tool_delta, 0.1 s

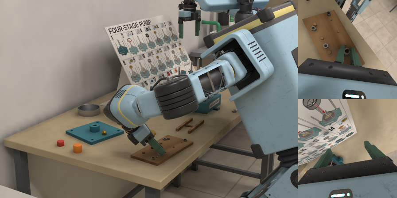R 202 376 2263, 1 100 0, 77 0 64, 101. L 36 611 1383, 65 74 16, 24 -1 -97, 18. Base. Camera 638, 0 30 95, 100 0 0

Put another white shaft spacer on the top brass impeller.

R500500500 L503500497500500500482
